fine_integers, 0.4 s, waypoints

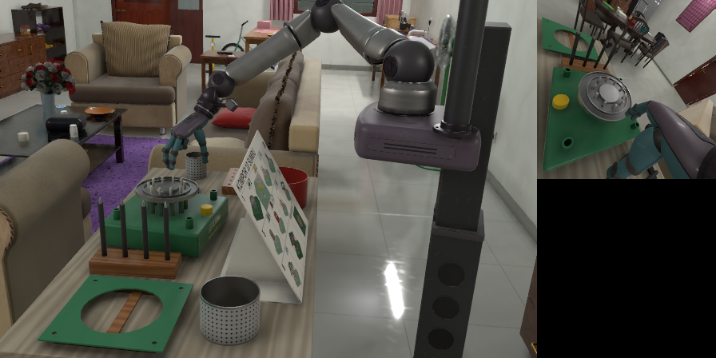R 627 2 164, 1 2 -100, 59 80 2, 92, tips 15 -6 124, 24 100 125, 6 101 125, -10 40 66, -21 39 59. Base. Camera -37 1343 666, 29 -89 -35, -95 -31 3
62735,235,16353,9818,29780,298,9205,1550,-648,12416,2381,10033,12542,589,10081,12523,-965,4023,6590,-2115,3911,5941,0,0,0

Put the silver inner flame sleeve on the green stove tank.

68954,-15514,14255,16636,26530,140,9195,1540,-672,12409,2374,9996,12516,592,10086,12517,-969,4023,6663,-2059,3869,5949,-4,-6,0
